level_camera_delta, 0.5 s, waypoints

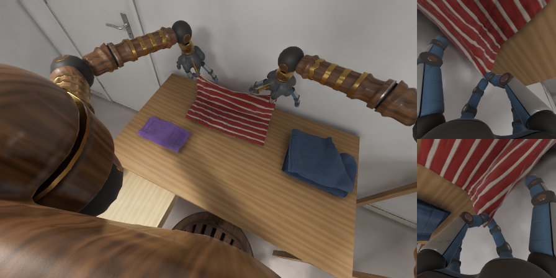R 321 646 626, 15 94 31, 41 -34 85, 0, tips 0 -4 176, 116 0 177, 0 10 180, -115 0 177. L -64 655 811, 15 94 31, -41 34 -84, 0, tips 0 8 180, 116 0 177, -3 -10 180, -115 0 177. Base. Head 26 59. Camera 1595, 0 86 51, 100 0 0

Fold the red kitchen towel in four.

R494507480501505498500t500530475i501500500m500450454r500500500 L492507479499499501500t500463470i500500500m502550453r500500500 B500500500 E500500
